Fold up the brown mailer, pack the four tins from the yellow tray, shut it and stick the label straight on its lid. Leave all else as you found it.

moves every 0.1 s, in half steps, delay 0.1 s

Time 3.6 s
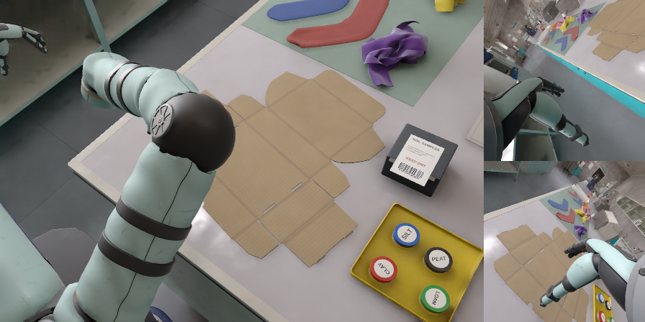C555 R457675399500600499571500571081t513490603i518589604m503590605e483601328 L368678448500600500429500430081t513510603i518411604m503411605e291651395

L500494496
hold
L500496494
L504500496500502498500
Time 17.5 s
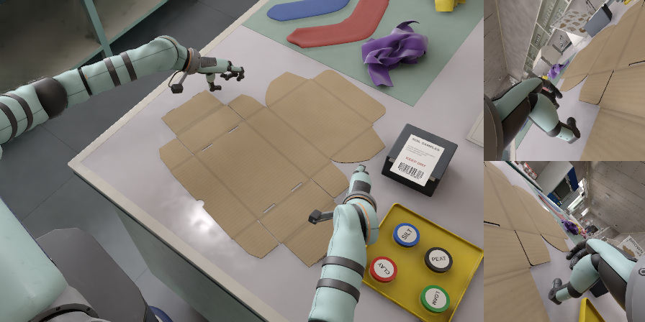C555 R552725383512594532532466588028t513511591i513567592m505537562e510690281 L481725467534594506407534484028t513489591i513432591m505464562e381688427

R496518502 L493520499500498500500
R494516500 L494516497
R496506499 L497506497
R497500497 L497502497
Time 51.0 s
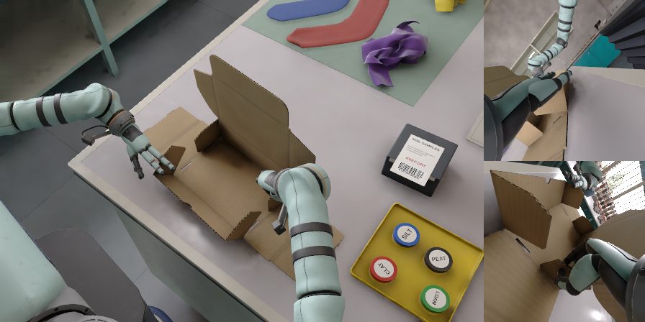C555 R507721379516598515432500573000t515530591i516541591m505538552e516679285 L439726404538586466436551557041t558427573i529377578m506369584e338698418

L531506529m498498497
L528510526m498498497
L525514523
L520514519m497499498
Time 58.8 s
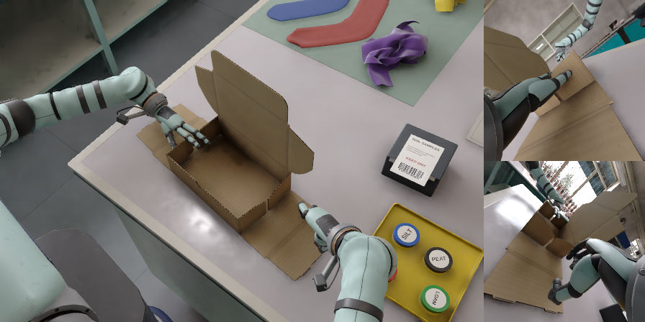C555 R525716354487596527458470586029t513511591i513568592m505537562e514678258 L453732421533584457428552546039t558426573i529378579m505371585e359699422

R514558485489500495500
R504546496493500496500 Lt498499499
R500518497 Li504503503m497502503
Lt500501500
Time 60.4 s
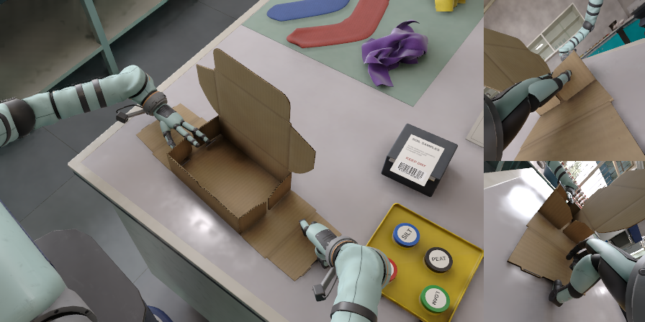C555 R525730353491598519457480588030t511510591i513568592m505537562e512682260 L453731422533584457428552547040t558427572i529379580m505370584e360698422

R490490510506500503500 L494510500i502502501m497503504
R492484509511500505500t502503499 Li502501500m497503504
R493482504514500508500 Li502501499m497504505
R493478504519500509500t503503499 Li502500498
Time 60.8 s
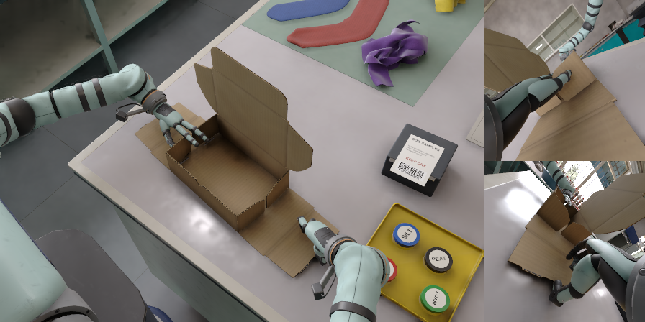C555 R524729355489597523458475587030t511510591i513568592m505537562e512683260 L453731423533584457429552547039t558427572i529380581m505370584e359698422

R493470504523500511500 Li502500498
R489464506524500512500 Li502500497
R485462510526500513500t502502499 Li501499497m496503504
R483460515519500509500 Li501500497m496503504
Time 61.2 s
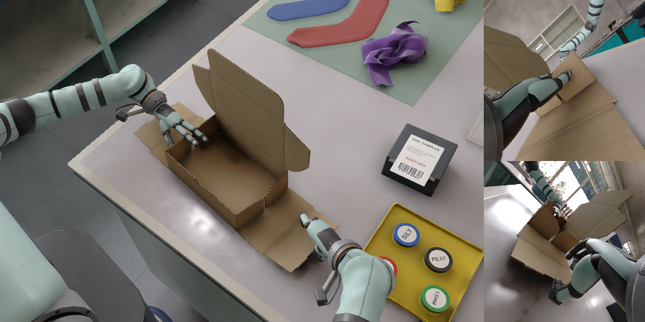C555 R523723355482591537460458582028t513512590i513568592m505537562e509687257 L452732423533584457429552547040t558427572i530378579m505371585e359698422

R481460520501502501500 L497508497500500503500t499500501i500499498
R474464531487500493500
R469472536478500491500 L497508500i499500501
R474480528481500491500 Li499501503m499504504
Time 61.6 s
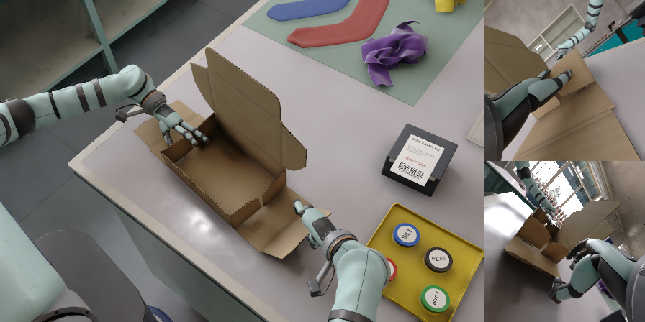C555 R519715359481590540461456581028t514512590i513568592m505537562e511684258 L452732423533584457429552547041t558427572i531377575m503370584e359698422

R488490513t500499500 Lt499499501i499501503
Li499502504m498503503
hold
Li500503505
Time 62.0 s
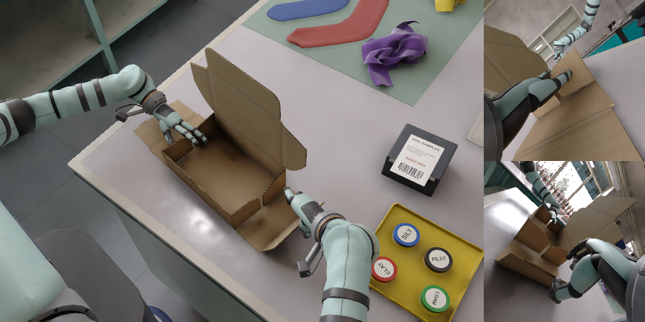C555 R516713363485593532459464584028t514512590i513568592m505537562e514680261 L452732423533584457429552547040t558426573i529375575m505371585e360698422

Rt499499500 Lt499499500i500504505
Li500504506m498502503
Lt500499499i501505506
Lt497497498
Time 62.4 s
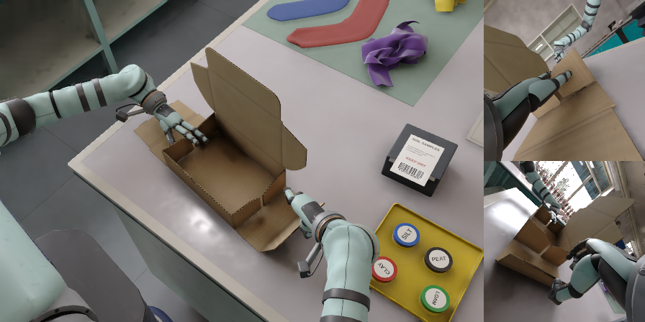C555 R517713363485593532459464584029t513511591i513568592m505537562e514680261 L452732423533584457429552547040t557426574i528376576m505371585e360698422

R493496507494500497500e507486510 Li502505506
R481492523480500492500 Lt498498498
R470484535473500488500t500501500 Lt501500499m497503503
R466468539483500492500 Lt502501499i503503504
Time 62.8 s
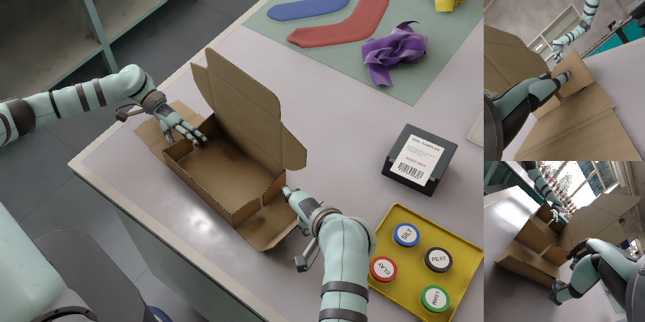C555 R515712364487596526458471586030t513510591i513568592m505537562e516676264 L452732423533584457429552547039t556425573i527377578m505370585e360698422

R462458541 Lt502501499m497502502
R455456548 Li503504505
R460456540503502500500t500501499 Lt501501500i503505506
R496456499504504501500
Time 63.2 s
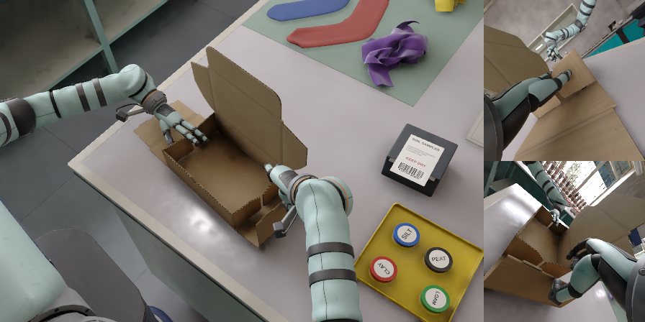C555 R507704374491598518457479588029t513511591i513568592m505537562e519670274 L453732423533584457429552547040t558426572i528376577m505371585e360698422

R531454461507506504500 Li503505506
R543456442510508504500
R545460438510506504500t500499500 Lt499499500m496503503
R543460439507504504500 Li504505506m496503504
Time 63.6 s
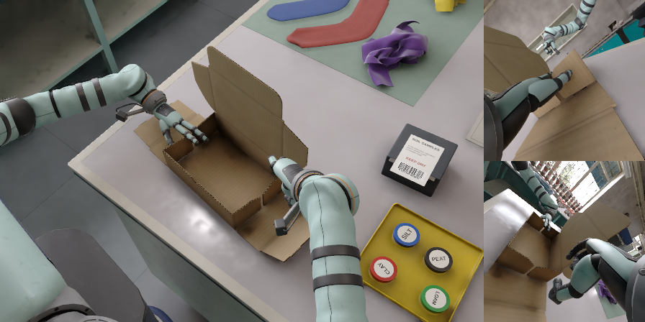C555 R511695368490597524462474589028t513512590i513568592m505537562e519666266 L452732423533584456429552547041t559427572i528377578m505371584e359698422

R537464449506504503500
R520480472 Lt499500501
R504494493
hold
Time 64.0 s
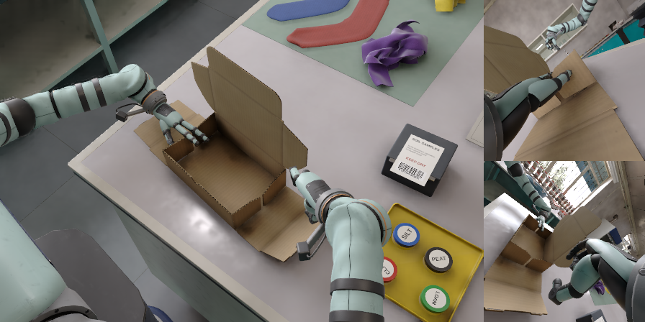C555 R518688358489595529465469588029t513511590i513568592m505537562e517662256 L452731423533584456428552547040t558427573i528377578m504371585e360698422

Lt499499500i504505505m497503503
hold
Lm497502502
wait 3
Li503503503
Rt500499502i500502503m500499502 Lm497502503
Rt502494508i501508509m499502515
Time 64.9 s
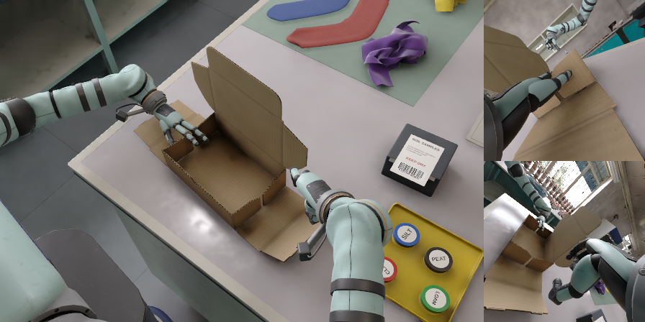C555 R518688358489595528465469589029t513511590i513568592m505537562e517662256 L452732423533584456429552547039t558426573i529378579m505371585e360698422

Rt501488513i502515512m498516533
Rt499482510i503516508m498544538
Rt500485505i504512503m499546527 Li502503503
Rt499491500 Lm497503503
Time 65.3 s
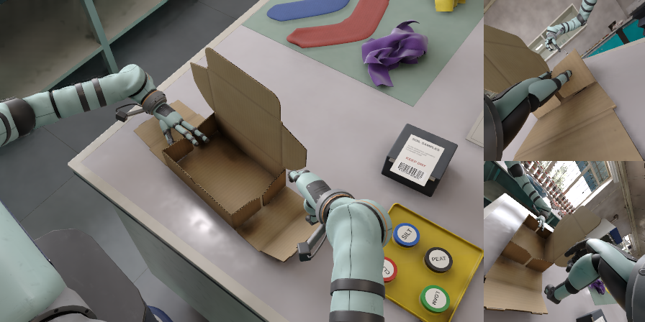C555 R518688358489595528465469589057t514499603i514584604m503553596e517662256 L452732423533584457429552547040t558426573i530378579m505370584e360698422

Rm500517500 Li502502503
Lm497502502
hold
R497498500
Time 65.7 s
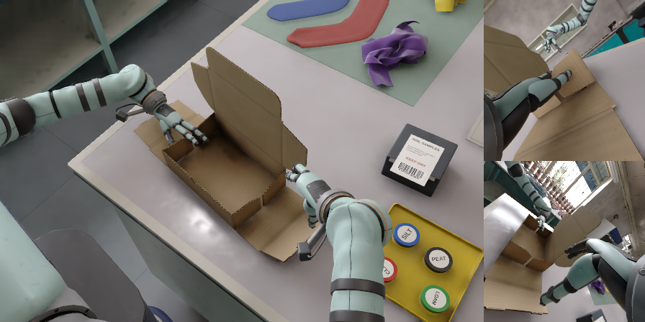C555 R518688358489595528465469589081t513490603i517590604m503588606e517662256 L452732423533584457429552547040t558426573i529376576m505371585e360698422

R501500496501502501500t500509501i500495501m500495500 Lt500500499i502505506
R511506483503508500500t500515501i500489501m500489500
R515508473504512501500t500515501i500488501m500488500 Li502505506m497502503
R515508470504512501500t499506500i501489500m500488500
